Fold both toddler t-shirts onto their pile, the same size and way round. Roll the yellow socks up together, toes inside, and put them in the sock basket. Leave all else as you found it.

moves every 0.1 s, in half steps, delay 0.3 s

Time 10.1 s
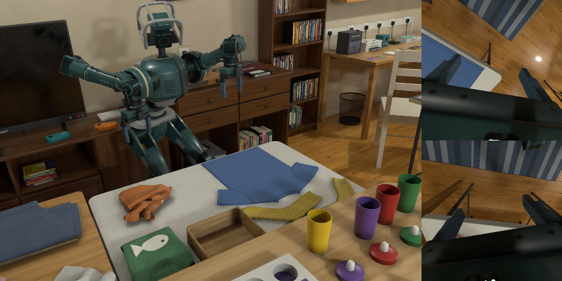C525 R414653596500600499565501576110e347580625 L517626644500600500564500577110e529582717

hold
B503500498
B510500494
B521500488
B531500482
B540500477
B549500472
B556499467
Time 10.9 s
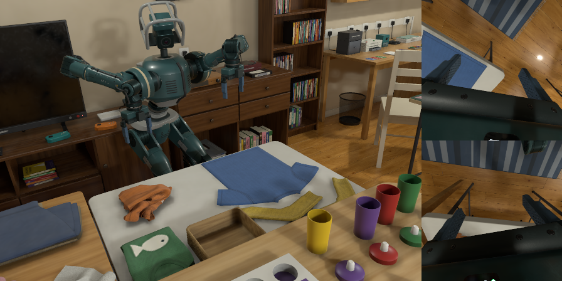C525 R416653591500600499567501574110e350580623 L521626636500600500567500574110e535582708

B561499464
B565499462
B568499461
B568498460
B567498460
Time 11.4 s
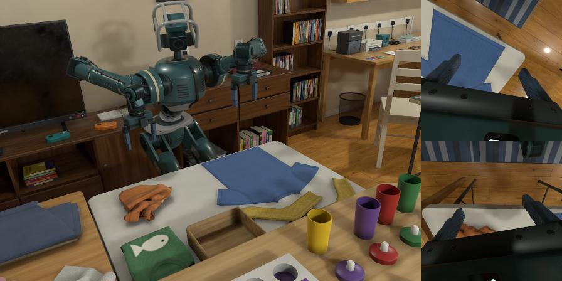C525 R422653573500600499576501565110e361580612 L532626604500600500575500566110e555582674

B564498462
B561499465
B555499468
B548500472
B540500476
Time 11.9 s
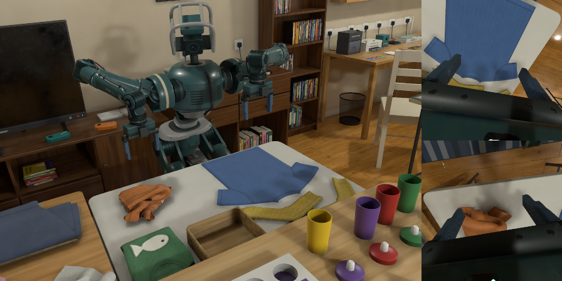C525 R427653548500600500585501552110e371580598 L540626562500600501585500553110e573582632

B531500482
B521500488
B511500493
hold
hold
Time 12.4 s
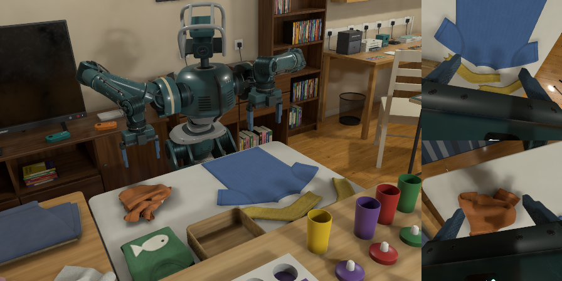C525 R428653537500600500589500546110e377580590 L542626543500600501588500547110e580582607

hold
hold
hold
hold
R503502500501502498500
R506506499501502496500
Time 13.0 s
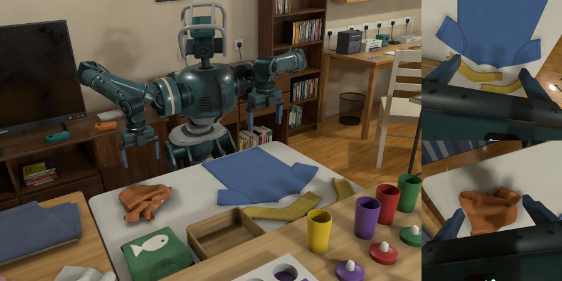C525 R428653537500600500589501546110e377580590 L541626542500600500588500547110e580582606

R508508499502504494500e492520494
R513510499503506492500e487530491
R518514499503508490500e487536488
R524518498505510486500e487540483
R530520497506510485500e487546481
R536522499507510483500e489552477
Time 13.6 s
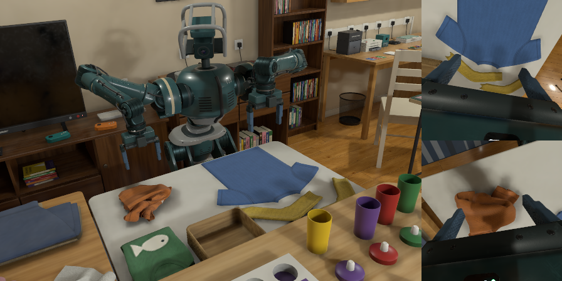C525 R430655537505600501590495543110e375586588 L542626542500600501588500547110e580582606

R543524499510512483500e491560471
R550524499511512481500e494568468
R557524500511510481500e503568462
R566522501513508482500e509568457
R575520505516508482500e515572452
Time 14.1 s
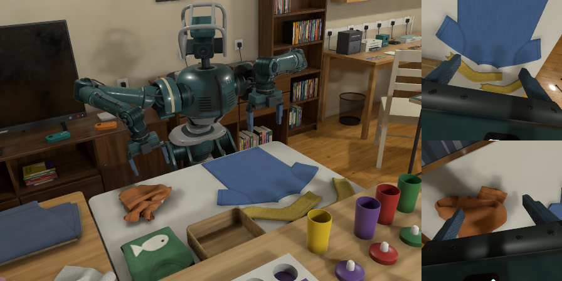C525 R439661536520598507592478532110e372601581 L542626542500600500588500547110e580582606

R584518507516508482500
R591514511517504483500e533574445
R597510516518502486500e546566440
R604504521517500487500e557560438
R608498529517498490500e569556436
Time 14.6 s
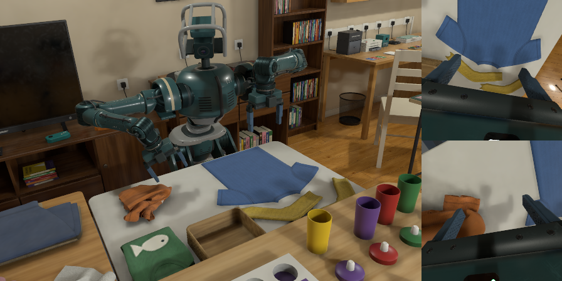C525 R459666537537591518589459520110e377621567 L542626542500600500588500547110e580582606

R609494534517494493500e579550436
R611490541514492495500e587540437
R610486550511490498500e595528441
R606482558510490503500e602520445
R600478563508488506500e611506449
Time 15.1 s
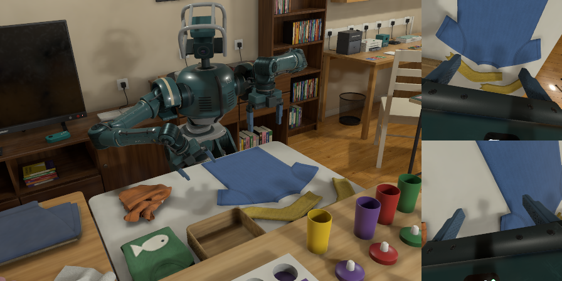C525 R491666546545583535584448515110e397635550 L542626542500600501588500547110e580582606

R594478568504488508500e611492457
R588480573499486509500e615486465
R578482576495486511500e613478473
R568482579493488513500e616470483
R561486579489488515500e615466492
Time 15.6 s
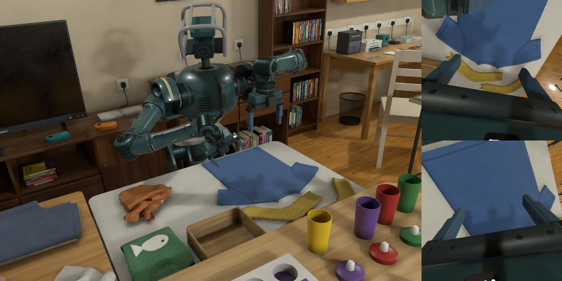C525 R516661561536582544585452521110e427636537 L542626542500600501588500547110e580582606

R552492578487490515500e610458501
R544494576485490514500e599456507
R534498572483492513500e593454515
R527502564481494513500e590456523
R521506560479494512500e580454526
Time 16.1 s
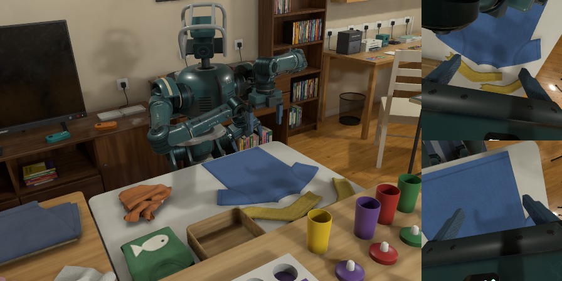C525 R534658584518591538588468536110e457626535 L542626542500600501588500547110e580582606

R517508555479494509500e570456529
R514510549479496509500e565458533
R509512541480498508500e559462535
R507512535481498506500e550468534
R506512529484498505500e540474529
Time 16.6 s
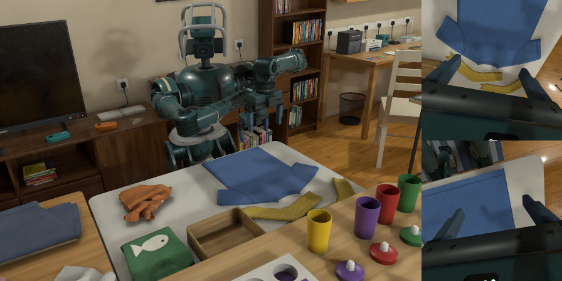C525 R540659600506598520588486545110e479614543 L542626542500600501588500547110e580583606

R502510524485498504500e534478527
R500510520486500502500e530480527
R501508516489500502500e522482521
R502506511493500503500
R501504506496500502500
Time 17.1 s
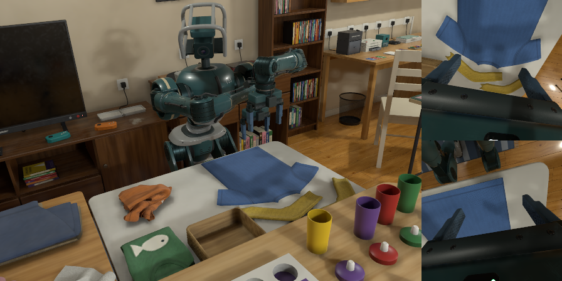C525 R541663608501600504588497547110e490606551 L542626542500600501588500547110e580582606

hold
hold
hold
R500502503500500500495 L522506511500500500494
R500506503500500500487 L544512522500500500485
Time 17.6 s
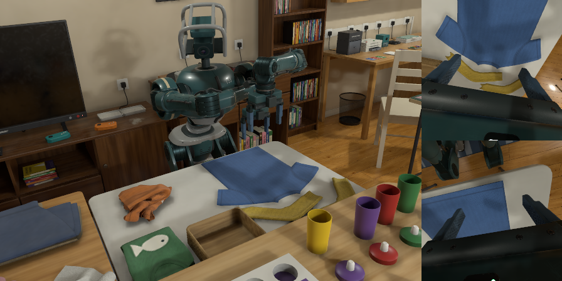C525 R542664609500600500588500547110e492605553 L542626542500600501588500547110e580582606

R502510504 L562518530
R502512501500500500489 L567522534500500500484
R502514501 L573530536
R500514503498500499489 L579538538500500500484
R502514504 L579548538e556522553
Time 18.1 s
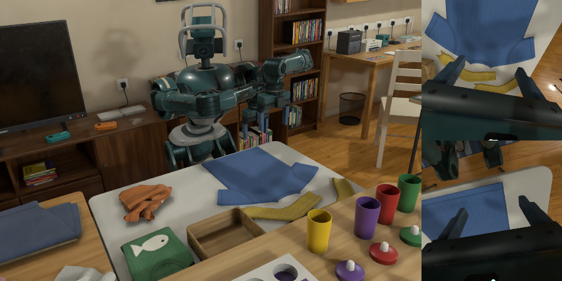C525 R542665610500600500588500547089e493606554 L553630548500600500588500547086e591585613

R502514504500500500487 L576554538500500500483
R502516504 L571560535
R502518504500498500487 L564564531501498498500
R502516504 L556566526
R502514504500500500489 L546568521500500500485
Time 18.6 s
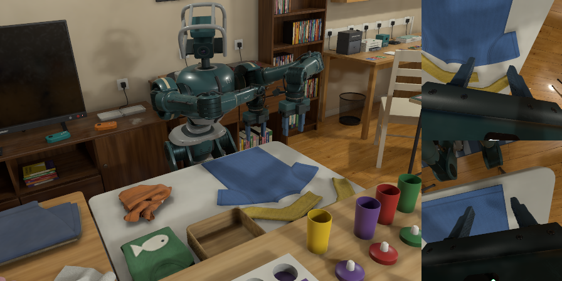C525 R542670611500600500588500547062e494608554 L576645559499600500588501547057e606592626

R502514504 L539570518500500500500
R502516504500500500492 L531570515
R502514501 L525572510e511524513
R502512501500500500495 L520570507
R500508503 L512560504
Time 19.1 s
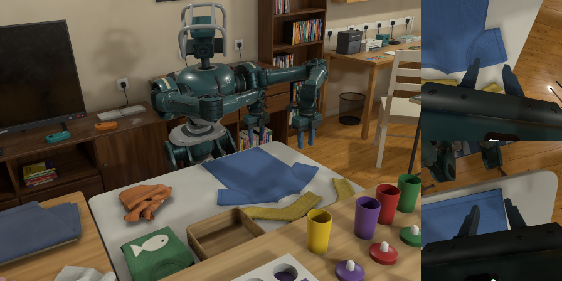C525 R543674612500600500588500548039e495610555 L587664564500600500588500547042e613602634

R500506503 L508550503
L505528504
R500502500 L502508501
L500500500
hold
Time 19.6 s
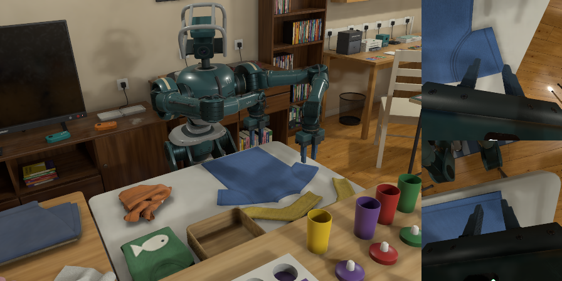C525 R543676612500600500588500548034e496611555 L589676565500600500588500547042e614607635

hold
R500504500 L498504499
R500510500 L498510496
R500516500 L499514494
R500516500 L499516494
R500516500501500498500 L499516494
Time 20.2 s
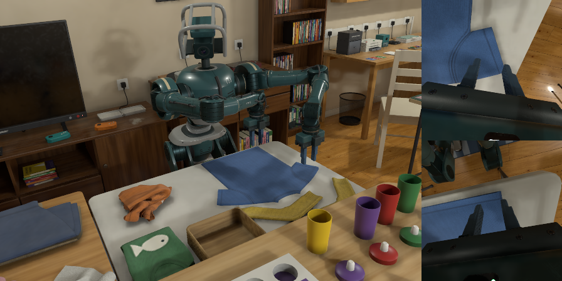C525 R543677612500600500588500548034e496612555 L589677565500600500588500547042e614608634

R500518500 L499518494
R500516500 L499516494
R500512500 L498512496
R500506500
hold
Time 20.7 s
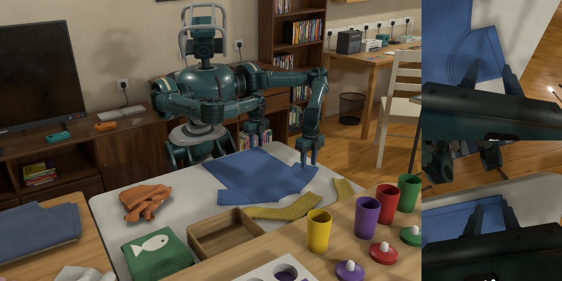C525 R543682612500600500588500548034e496614555 L589682563500600500588500547042e613610632

hold
L500502500
R500504500 L500504500
R500506500 L500506500
R500506500 L500506500
R500506500 L500508500
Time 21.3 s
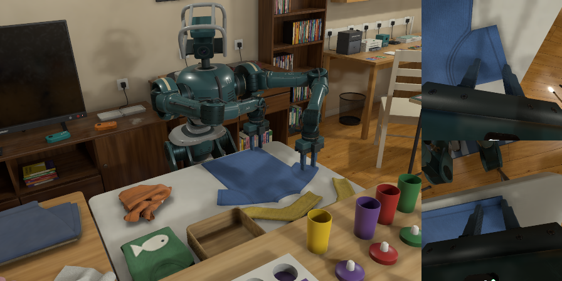C525 R543683612501600500588499548034e496615555 L589683563500600500588500547042e613610632

L500508500
L500508500
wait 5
L500506500
hold
hold
R500506500500500500495 L500506500500500500494
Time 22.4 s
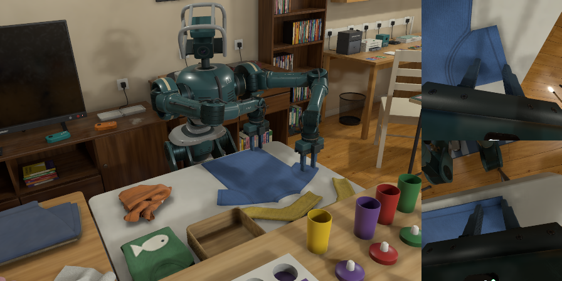C525 R543683612500600500588500548034e496615555 L589683563500600500588500547042e613611632

R498506499 L497506498
R497506498500500500496 L495508496500500500492
R495506496 L495508496
R495506496502500501496 L496506499500500500495
R495506496 L494506498
R495506496500500500496 L494508498502500501495
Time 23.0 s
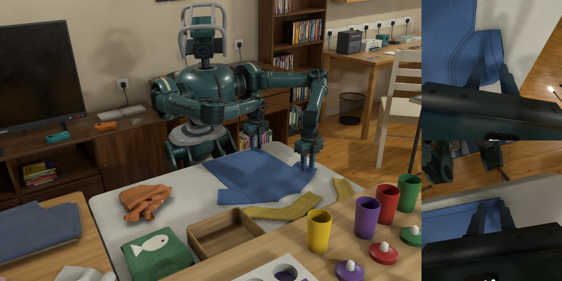C525 R543683612500600500588500548022e496615555 L588683562500600500588500548027e613610631

R495506496 L494508498
R495506496500500500496 L494506498500500500494
R494506495 L492508497
R495506496500500500496 L495508496500500500495
R495506496 L494508498
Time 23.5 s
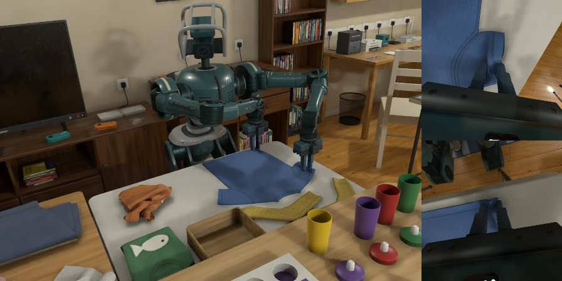C525 R542683611500600500588500548013e495615554 L586683562501600500588500548015e612610630

R495506496500502500497 L494508498502500501497
R494506495 L494506498
R495506496500500500500 L496508499500500500495
hold
hold
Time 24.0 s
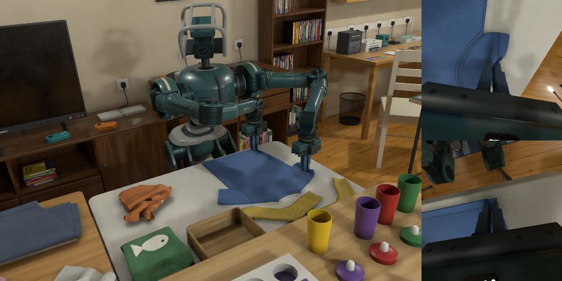C525 R540683611501600500588500547005e494615553 L585683561500600500588500548004e612611629

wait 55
L498506499
R500504497503500500500 L498496499503502500500
R498500499 L497486500502502497500
R498496499504500495500 L494474498502502494500
R498492499503500492500 L492464497501500491500
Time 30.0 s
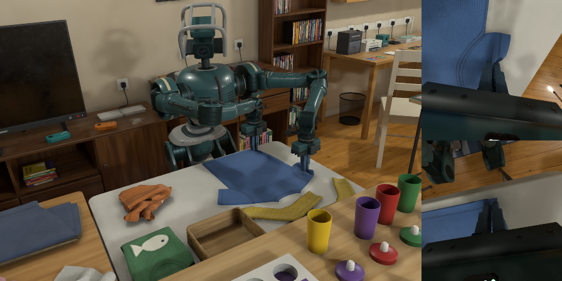C525 R540683611501600501588499548005e493615553 L585683561501600500588499548003e611610628

R497488498504502491500 L489460492500500490500
R497488498505502489500 L486460492499500487500
R495486496507500487500 L479458488499502487500
R492486497507500487500 L473458486501502486500
R491488496508500489500 L469462482501500486500
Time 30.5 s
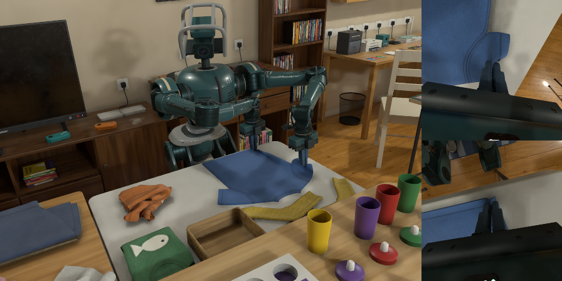C525 R540680610509599505588490547005e489615550 L582673559510599500588491547003e609605626

R490488493508500489500 L462464480501500486500
R487490493508500486500 L458468477502502484500
R487492493508500486500 L456474475502502484500
R486494492508500486500 L454482474499502484500
R486494492507500487500 L455490477499502484500e453484459
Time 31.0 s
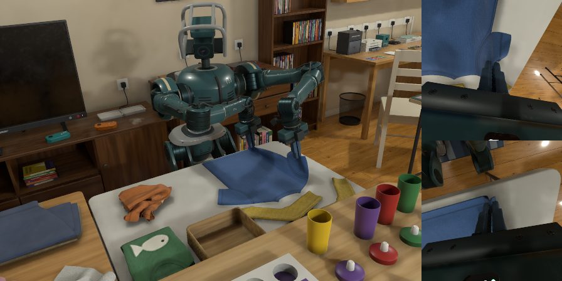C525 R537677609520597511586477546005e481615544 L573664554523597501586480546003e601598617

L472494484e467486474
R497500500501500498500
R502502501
hold
hold
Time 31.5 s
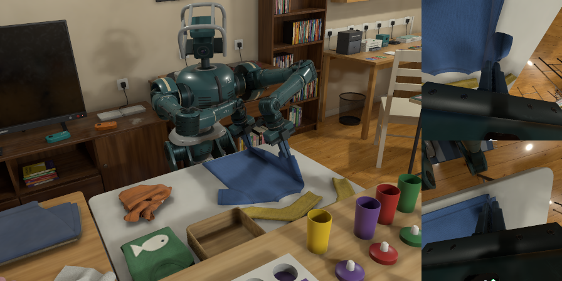C525 R535676608528595515584468545005e474617540 L565661550532595500584471545003e592595608

hold
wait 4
R492496497503500492500 L480500490500502493500
R486494495508500486500 L458500479501502486500
R483498493509500484500 L450508474501502481500
R487504493508500486500 L454516474500502483500
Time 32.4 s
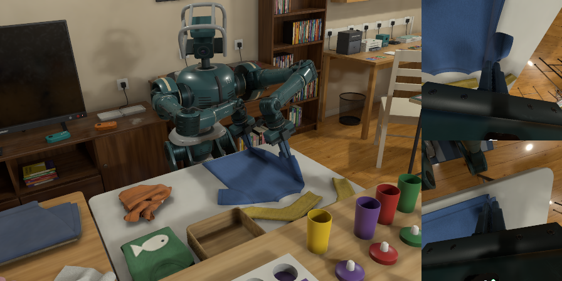C525 R534675607531594517582465544005e472617539 L562661549535594500584469544003e590595607

R489508495508500486500 L459524478499504484500
R487508493508500486500 L461530479499504484500
R489510495507500487500 L464536481499504484500
R492510497508500489500e462518495 L472538484501502486500
R494510498508500489500e465518497 L478538486502504487500
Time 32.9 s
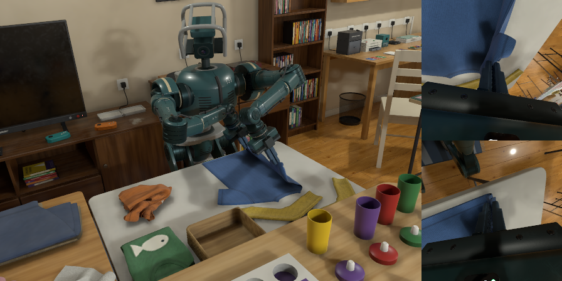C525 R530677605544587523577451541005e459623536 L550667542549587499579456542003e574597596

R497510498505500489500 L483538490501504488500
R498512499505500489500 L487538493501504488500
R498508499504500491500 L491534496500502490500
R498506499505500494500 L494526498500502493500
R500506500504500495500 L498518499499502494500
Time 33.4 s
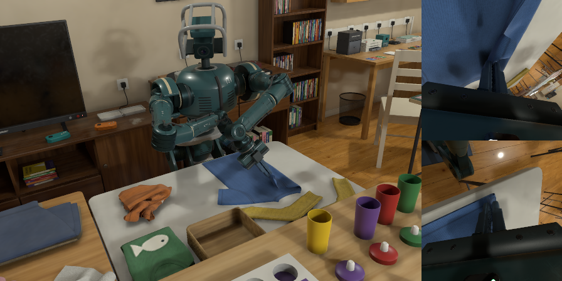C525 R529679605551581528571442538005e450629535 L545676540558581499575447540003e563604590

L500510500
hold
hold
hold
hold
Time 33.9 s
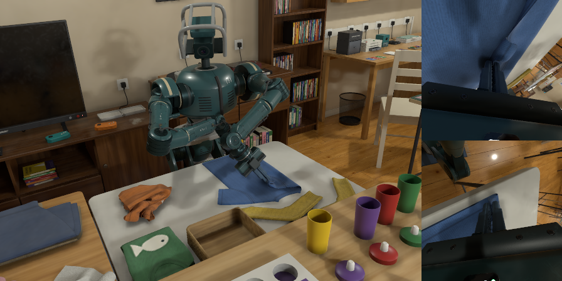C525 R529680605555579529569438537005e447631535 L544680539562579498573444539003e560607589

L509490504502498501500
L517478507
R500498503 L522470511504498501500
R499498502 L523468512504496501500
L525470513504496501500
R500500500499500502500 L527472514503496502500
L531472518503496507500
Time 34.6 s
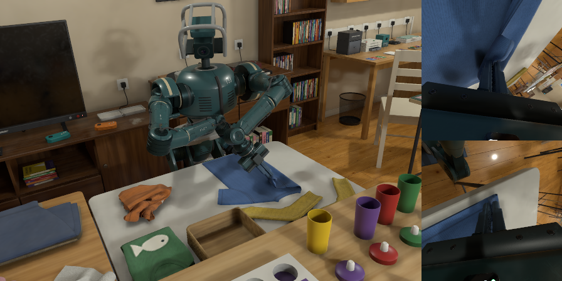C525 R529680605554579529569438537005e447631535 L549675541561579501573444539003e565603591

R500498500 L538472520501496508500
L538476520500498510500
L533480519499498512500
L522486511
L506496502
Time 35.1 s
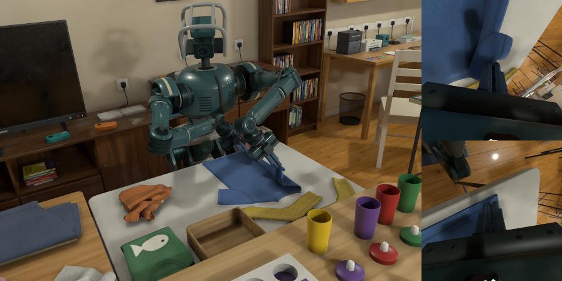C525 R529680605554579529570439537005e448631535 L557667546556583503575448540003e575597597

L486506492502500494500
R498500499 L472516484503502490500
L467522481501504488500
R498502499 L470524483500504490500
R498502499 L475526487500502493500
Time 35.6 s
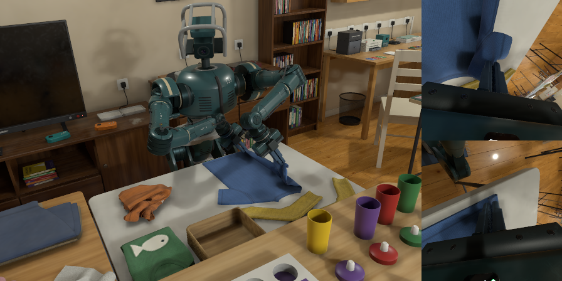C525 R529680605554579529570439537005e448631535 L557667546556583504575448540003e575598596

L478528489
R498502499 L483530490
L486532492
R498502499 L489532495
L491528496
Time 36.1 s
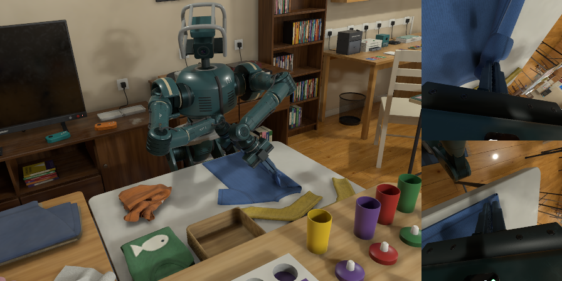C525 R528680604554579529570439537005e447631535 L551674542560580503573443539003e566603591

L495516496
hold
hold
hold
R498496499498498503511 L500498500499498504513
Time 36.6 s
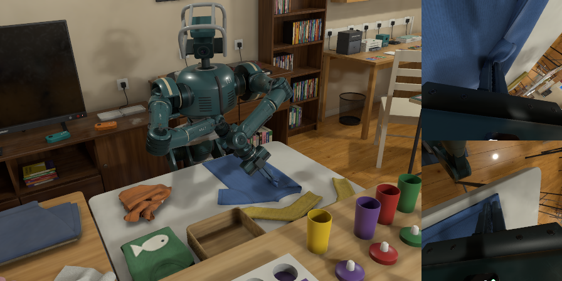C525 R528680604554579529570439537005e446631535 L549680541560580503573444539003e563607590

R496494499495498506500 L498494499497498510500
R495496496493500513500 L495494496495498516500
R494498495489500519500 L491496496494498518500
R490500493486500522500 L487500493493498520500
R487500493488500523500 L484500491495498521500
R484500491488500523500e535460503 L481500489495498521500
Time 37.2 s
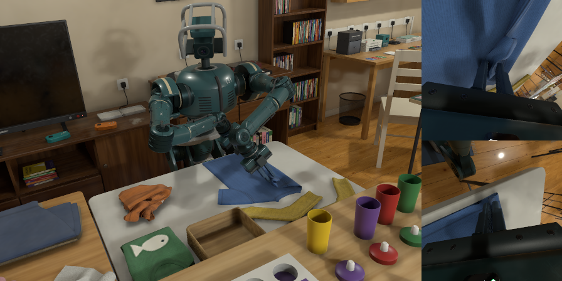C525 R527680603544586524576450542016e452626534 L547679541550587501578454542016e568606592

R484500491486500522500 L479500488493498520500
R483500490486500522500 L480500490493498520500
R483500490489500522500 L479500488495498521500
R484500491490500517500 L479498488495498516500
R484500491493500513500 L477498488496500512500
